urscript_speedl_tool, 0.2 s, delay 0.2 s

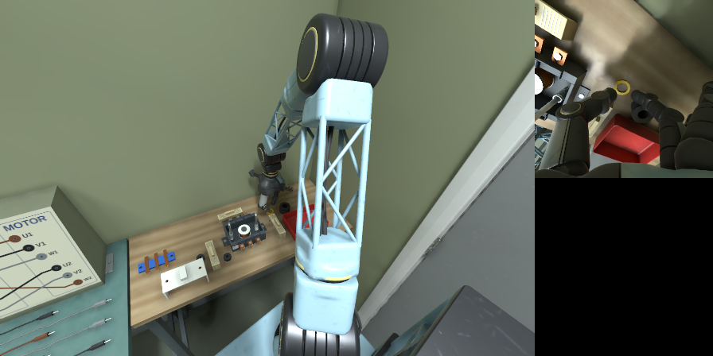R 12 749 676, -1 100 0, 57 0 82, 23, tips 0 -24 176, 30 124 157, 0 22 178, -30 125 157. Camera 1647, 0 66 75, 100 0 0

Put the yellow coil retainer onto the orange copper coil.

speedl(in_tool([-0.001, -0.011, 0.042, -0.02, -0.04, 0.00]), a=5)
rq_move(215)
set_thumb([0.000, 0.000, 0.000])
set_index([0.000, 0.000, 0.000])
set_middle([0.000, 0.000, 0.000])
set_ring([0.000, 0.000, 0.000])
